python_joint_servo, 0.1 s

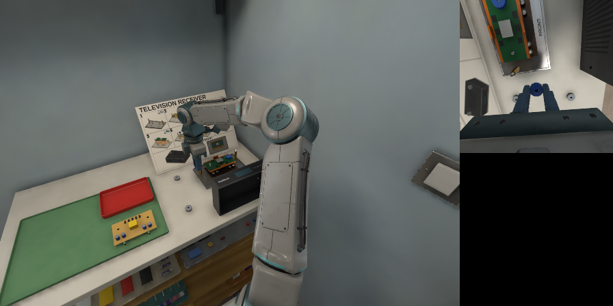R joints 49 45 64 91 -42 71 -65, 593 -81 956, 0 -1 -100, -100 3 0, 23. Torso joints 460. Base. Camera -1 107 1485, 69 -39 -61, -49 -87 0
arm.servo_j([0.852, 0.780, 1.111, 1.594, -0.737, 1.236, -1.142])
arm.gripper.move(0.023)
torso.move(0.460)
base.move(0.000, 0.000, 0.000)

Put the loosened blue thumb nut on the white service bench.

arm.servo_j([0.803, 0.678, 1.029, 1.673, -0.631, 1.161, -0.623])
arm.gripper.move(0.020)
torso.move(0.459)
